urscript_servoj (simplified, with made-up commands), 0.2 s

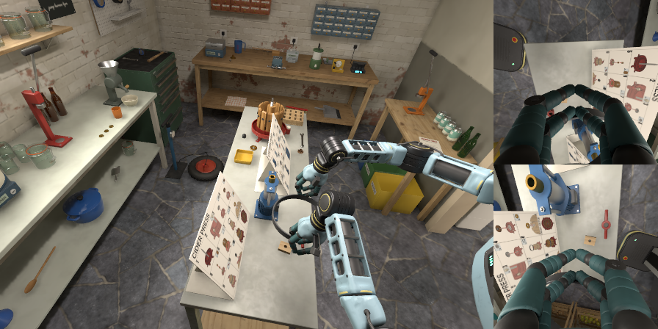R joints 75 33 -69 77 -112 86 25, 615 -179 336, 25 5 -97, -93 -25 -25, 0, tips 19 -6 130, 19 7 130, -19 6 130, -19 -7 130. L joints 72 15 -68 82 -125 100 74, 554 49 335, 24 8 -97, 93 26 25, 0, tips 19 5 130, 19 -8 130, -19 -7 130, -19 6 130. Torso joints 923. Base. Camera 532 506 1022, 32 -68 -66, -88 -47 6
right: servoj([1.3073, 0.5768, -1.1964, 1.3364, -1.9620, 1.5055, 0.4309])
right: rq_move(255)
right: set_thumb([0.019, -0.006, 0.130])
right: set_index([0.019, 0.007, 0.130])
right: set_middle([-0.019, 0.006, 0.130])
right: set_ring([-0.019, -0.007, 0.130])
left: servoj([1.2556, 0.2544, -1.1880, 1.4275, -2.1840, 1.7527, 1.2875])
left: rq_move(255)
left: set_thumb([0.019, 0.005, 0.130])
left: set_index([0.019, -0.008, 0.130])
left: set_middle([-0.019, -0.007, 0.130])
left: set_ring([-0.019, 0.006, 0.130])
set_torso([0.923])
set_base([0.000, 0.000, 0.0000])

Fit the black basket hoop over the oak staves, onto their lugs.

right: servoj([1.3075, 0.5681, -1.1960, 1.3433, -1.9565, 1.5045, 0.4395])
right: set_thumb([0.019, -0.004, 0.130])
right: set_index([0.019, 0.003, 0.129])
right: set_middle([-0.019, 0.003, 0.129])
right: set_ring([-0.019, -0.003, 0.129])
left: servoj([1.2602, 0.2351, -1.1883, 1.4144, -2.1848, 1.7437, 1.2900])
left: set_thumb([0.019, 0.003, 0.130])
left: set_index([0.019, -0.004, 0.129])
left: set_middle([-0.019, -0.003, 0.129])
left: set_ring([-0.019, 0.003, 0.129])
set_base([-0.012, 0.041, -0.0841])
